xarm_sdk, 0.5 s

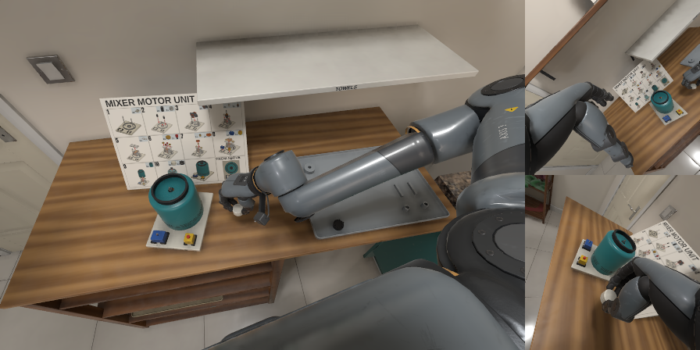R 426 -66 1037, 0 0 -100, 69 72 0, 19, tips 18 28 123, 25 65 125, 6 64 124, -14 43 56. L 391 327 1483, 0 1 -100, -94 34 0, 96, tips 17 13 122, 29 -106 123, 6 -107 125, -18 -107 121. Base. Head -20 54. Camera 120 -25 1590, 56 -20 -80, -34 -94 0
right.set_servo_cartesian([425.6, -66.0, 1036.8, 180.0, 0.3, 136.2])
right.set_gripper_position(172)
right.move_thumb(17.7, 28.5, 123.0)
right.move_index(25.2, 65.2, 124.7)
right.move_middle(5.6, 63.6, 124.2)
right.move_ring(-13.5, 42.6, 56.0)
left.set_servo_cartesian([391.2, 327.2, 1482.8, 179.9, 0.5, -110.2])
left.set_gripper_position(850)
left.move_thumb(16.9, 12.7, 121.9)
left.move_index(29.1, -106.0, 123.5)
left.move_middle(5.6, -106.9, 124.6)
left.move_ring(-18.0, -107.0, 121.0)
base.move(0.0, 0.0, 0.0)
head.move(-19.7, 53.6)

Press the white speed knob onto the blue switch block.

right.set_servo_cartesian([428.2, 61.0, 1055.5, 179.6, 0.2, 143.7])
right.set_gripper_position(40)
right.move_thumb(24.9, 73.7, 98.9)
right.move_index(23.2, 39.1, 113.7)
right.move_middle(5.6, 41.1, 112.3)
right.move_ring(-13.4, 42.7, 55.9)
left.set_servo_cartesian([391.1, 327.3, 1482.8, 179.9, 0.4, -110.2])
